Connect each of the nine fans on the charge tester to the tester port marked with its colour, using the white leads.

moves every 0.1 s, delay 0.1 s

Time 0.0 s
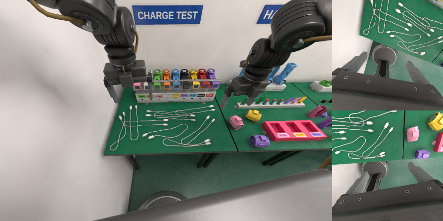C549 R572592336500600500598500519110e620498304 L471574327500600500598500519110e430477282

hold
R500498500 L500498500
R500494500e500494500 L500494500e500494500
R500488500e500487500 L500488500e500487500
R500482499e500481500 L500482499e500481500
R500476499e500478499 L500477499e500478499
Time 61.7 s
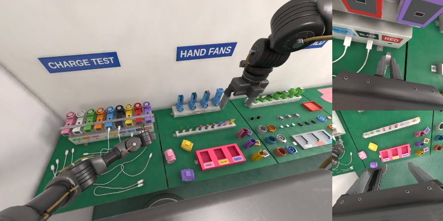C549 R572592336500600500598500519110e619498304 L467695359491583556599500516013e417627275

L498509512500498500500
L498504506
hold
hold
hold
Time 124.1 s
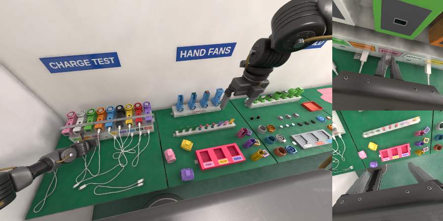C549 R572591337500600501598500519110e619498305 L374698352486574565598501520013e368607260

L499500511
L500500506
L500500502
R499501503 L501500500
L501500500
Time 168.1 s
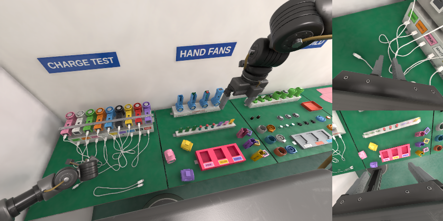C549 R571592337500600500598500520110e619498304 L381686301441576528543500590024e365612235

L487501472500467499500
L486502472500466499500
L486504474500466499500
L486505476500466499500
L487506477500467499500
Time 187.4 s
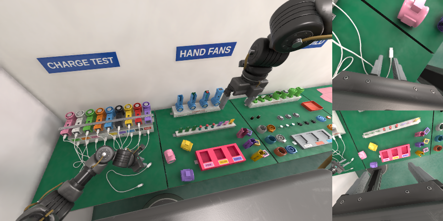C550 R571592337500600500598500520110e619498304 L466694310531593520555500417027e401635250

hold
hold
hold
hold
L506502499505495492500
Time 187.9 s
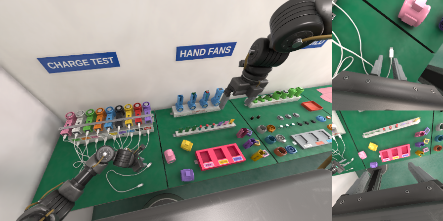C550 R571592337500600500598500520110e619498304 L466694310530593521556500417027e402635250

L512504499510491485500
L513507499514489482500
L512509500515488483500
L507514500512491488500
L504517501507495493500
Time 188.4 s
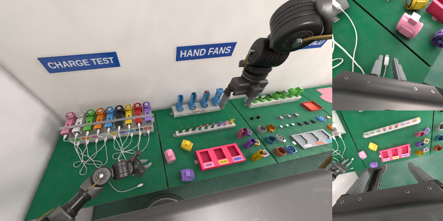C549 R572591337500600500598500520110e619498304 L472698310547578542568499427027e401638231

L502518502504498497500
L501516501
L500512499
L499508499500499500473
hold
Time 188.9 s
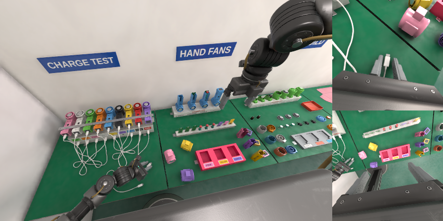C550 R571592337500600500598500520110e619498304 L473706310548574547570500429027e404640225

L500501500
hold
hold
hold
hold
L500496498
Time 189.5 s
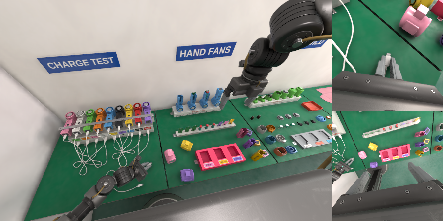C549 R571592337500600500598500520110e619498304 L472706310548574548570500429013e404640225

L500490495
L497480492
L492471491500499500500
L481467496500492499500
L470468504500483499500
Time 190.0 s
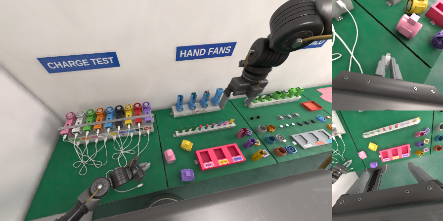C549 R571592337500600500598500520110e619498304 L470697307547574549572500430013e401639221

L462474514500476500500
L459482521500474500500
L458490526501473500500
L458496530501472500500
L459501533500473501500
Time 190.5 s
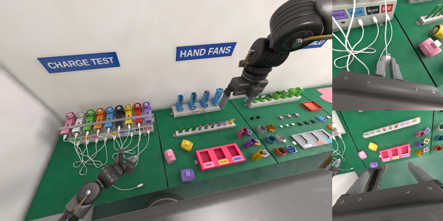C549 R571592337500600500598500520110e619498304 L448687318520573565596499472013e401638214

L460504537500475501500
L460507541500476501500
L463511543500478500500
L466515546500481500500
L472517546500485501500
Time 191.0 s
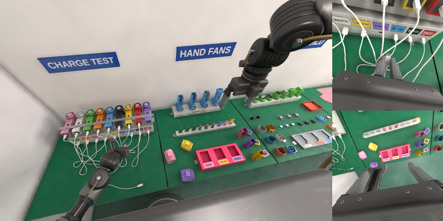C549 R571592337500600500598500520110e619498304 L428691339493573567599499512013e411642227

L479516541501491501500
L486514534
L492511524500499500500
L496507514
L498504506
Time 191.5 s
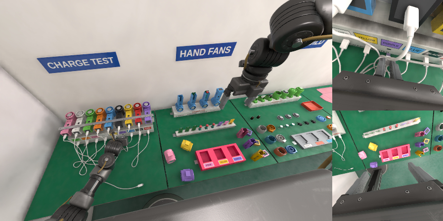C550 R571592337500600500598500520110e619498304 L421697354486573567598500520013e415641241

L499501502
hold
hold
L499500503
L499499506
L499499507
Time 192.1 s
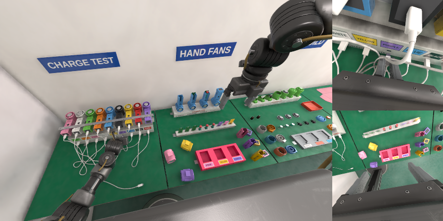C549 R571592337500600500598500520110e619498304 L420698355486573567598500520013e415641243

L499500506
L498500507
L498499508
L497499511
L497499515
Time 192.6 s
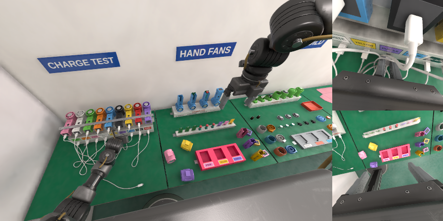C549 R571591337500600500598500520110e619498304 L420698358486573566598500520013e416640246

L496499517
L496499518
L495499519
L496500520
R499501505 L496500519
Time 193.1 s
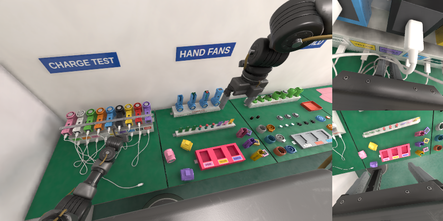C549 R571591337500600501598500520110e618498306 L420698360487575565598500520013e416640250

hold
L496499517
hold
hold
L497499511
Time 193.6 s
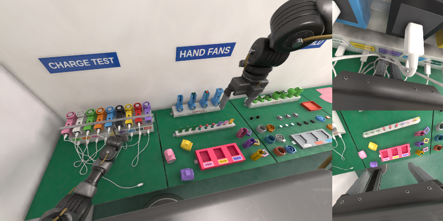C549 R571591337500600500598500520110e618498305 L419698361486574565598500520013e416640251

L499499506
L500499502
R499501502 L500499500
L501499500
L501499500
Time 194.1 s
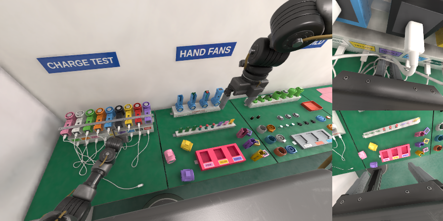C550 R571591336500600500598500520110e619498303 L420698358486573567598500521013e416640247

L500499499
hold
R500500500 L500499499
L501499499500501500516
hold
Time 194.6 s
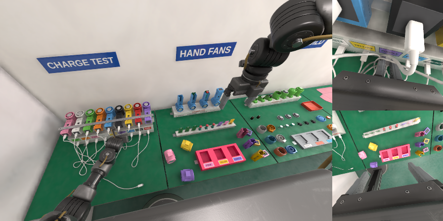C550 R571592336500600500598500520110e619498303 L420698358486573567598500521013e416640246

L500499499
hold
L500499498
L501496495
L504492487499501500500e492501487
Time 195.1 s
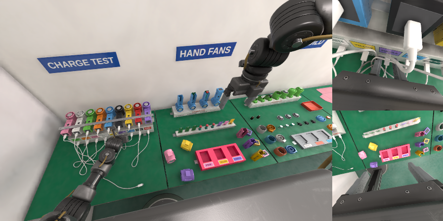C549 R571591337500600500598500520110e619498304 L420697358487573567598500520029e416640246

L507487477499504500500
L513484466498510500500
L519484457496515499500
L524486451494519500500
L526489448494522500500
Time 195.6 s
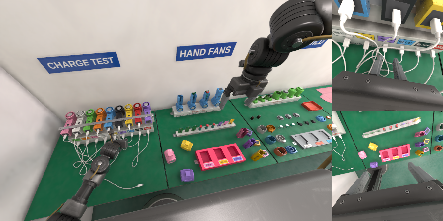C549 R571591337500600500598500520110e619498304 L427690342497576565600500504029e409641229

L528493447493524501500
L529496447493524501500
L530498447493524501500
L530500448493525502500
L531503448493525503500
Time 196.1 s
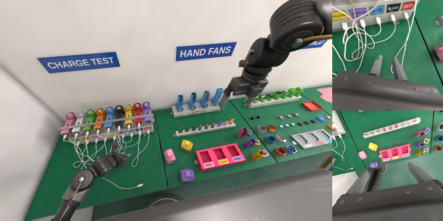C549 R571592337500600500598500520110e619498304 L440687317518582554594501467029e404640218

L530505449493525503500
L530508450494525503500
L528510453494525504500
L526513458495523504500
L520514467496519504500
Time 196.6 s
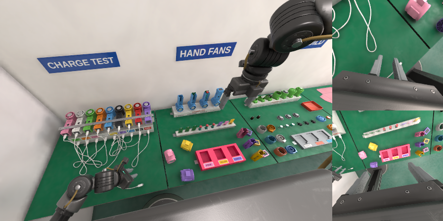C549 R571592337500600500598500520110e619498304 L456690292532589533571501430029e399638215

L514515477497513502500
L508513488
L504509494
L501504498500500500500
hold
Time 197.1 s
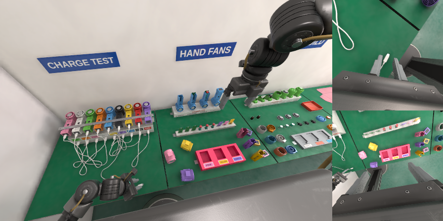C549 R571592337500600500598500520110e619498304 L462696281534591523556500417029e401638212

hold
hold
L500505501
L499511501
L499516500500500501500
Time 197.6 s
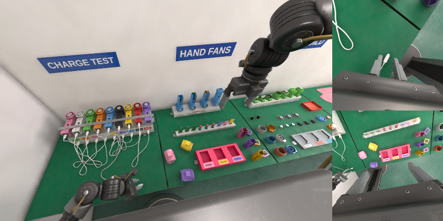C549 R571592337500600500598500520110e619498304 L462698281534591523556500417029e401638212

L499518500
L500517500
L499514500
L499509500
L500506500
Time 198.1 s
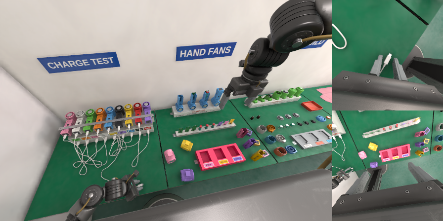C549 R571592337500600500598500520110e619498304 L462706281533591523556500417029e403639210

hold
hold
hold
L500500500500500500471
hold
hold
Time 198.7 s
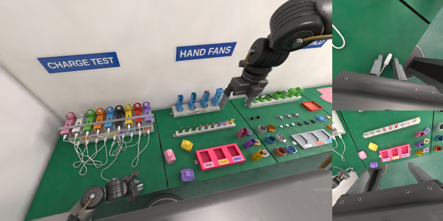C549 R571592337500600500598500520110e619498304 L462707281533591523556500417029e403639210

hold
hold
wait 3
L500495500
L500489501
L501480506500497500500
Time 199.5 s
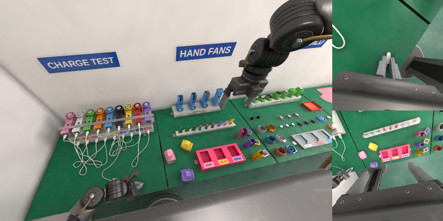C549 R571592337500600500598500520110e619498304 L462706281533591523556500417010e403639210

L502474512500492500500
L505469522500486500500
L508467530500481499500
L509468537500478499500
L509471541500477500500
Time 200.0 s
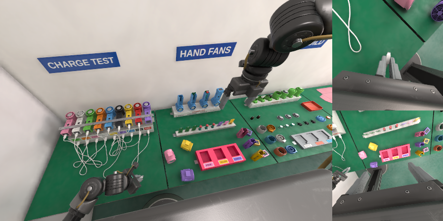C549 R571591337500600500598500520110e619498304 L464693290529591529571500429010e407641216

L510474545500476500500
L510477546500476500500
L509478548500476500500
L509480548500477500500e544498531
L508483549500477500500e515494535
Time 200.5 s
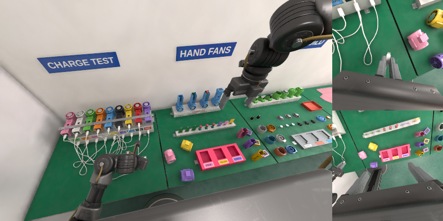C549 R571592337500600500598500520110e619498304 L468679313515591539593500464010e432645236

L506484550500478500500e495489546
L504485552501479500500e488483555
L503488554501480500500
L501491554500482500500
L501493552500484500500
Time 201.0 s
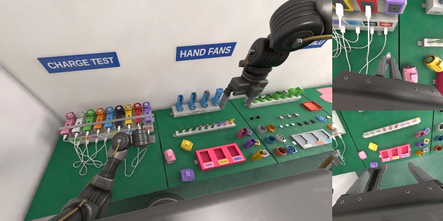C549 R571591337500600500598500520110e619498304 L472671343497591542600500506010e433635266

L499495545501489500500
L497498537501494500500
L496500525
L496501515
L497500507
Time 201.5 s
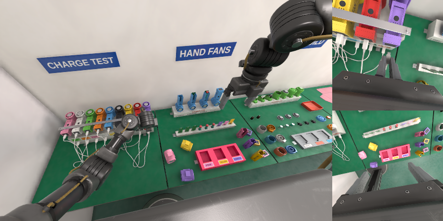C550 R571592337500600500598500520110e619498304 L471669361491591541598500520010e432626280

L499500502
hold
hold
hold
L499501502499499500500
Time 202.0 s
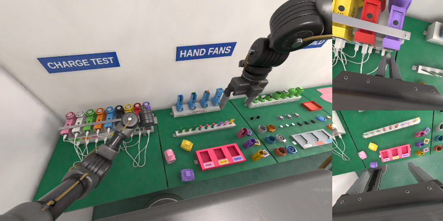C549 R571592337500600500598500520110e619498304 L470669363492591542598500520010e431625282

L499501504
L500501506499500499500
L500500506
L499499506
L498500507
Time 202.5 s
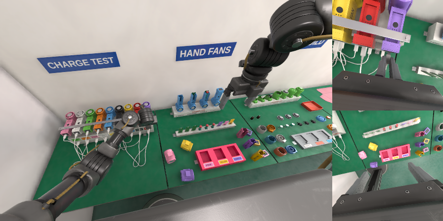C549 R571591337500600500598500520110e619498304 L470669365492591540598500520010e432623284

L498500510
L497500513
L496500516
L496501518502499500500
L496501519
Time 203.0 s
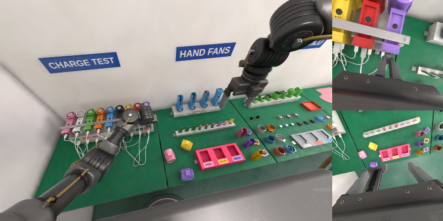C549 R571591337500600501598500520110e618498306 L470669368492592538598500520010e433621288

L496501519
hold
hold
hold
L498501511
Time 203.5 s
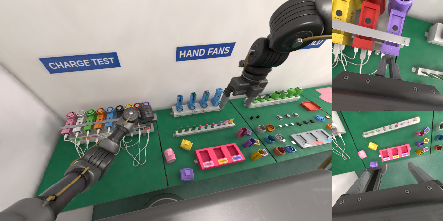C549 R571591337500600501598500520110e618498306 L469669369492592537598500520010e433621289

L499501505
L500501502
L500500499
L500500499
hold
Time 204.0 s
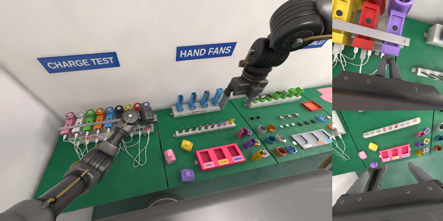C550 R571592337500600500598500520110e619498304 L470669367492592539598500521010e433623284

L500500499
hold
hold
L500500498500500500520
hold
